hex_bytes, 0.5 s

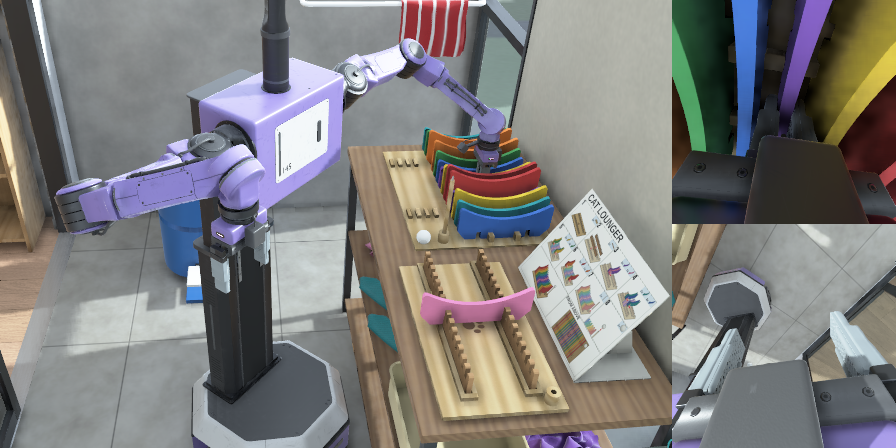R -142 825 987, 0 100 0, -59 0 -81, 94. L 509 1188 1901, 0 100 0, 12 0 -99, 15. Base. Camera 1244, 2 59 81, 100 -4 0

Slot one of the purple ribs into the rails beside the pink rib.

8008008008008008000008018034ED800800800ECF800800800
